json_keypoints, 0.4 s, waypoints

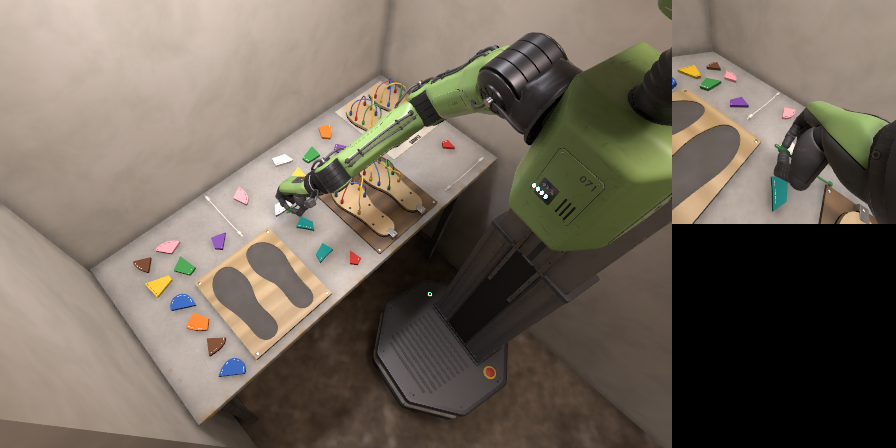R 366 -463 107, 21 9 -97, 38 -93 -1, 0, tips 18 35 106, 19 55 108, 7 44 68, -10 41 60. Base. Camera 586 113 1105, -27 -41 -87, -85 53 1
{"arm": {"points": [341.3, -474.0, 224.1, 362.4, -453.8, 107.3, 369.9, -472.4, 107.1], "thumb": [18.0, 35.1, 106.3], "index": [18.7, 55.3, 108.5], "middle": [6.5, 44.1, 67.6], "ring": [-10.0, 41.2, 60.3]}, "base": [0.0, 0.0, 0.000]}

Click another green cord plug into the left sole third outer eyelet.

{"arm": {"points": [383.6, -463.2, 165.2, 400.0, -436.0, 49.0, 408.0, -455.1, 47.6], "thumb": [18.8, 40.1, 104.5], "index": [18.8, 51.3, 106.6], "middle": [6.5, 44.1, 65.6], "ring": [-10.0, 42.2, 58.3]}, "base": [-0.4, 0.0, 0.000]}
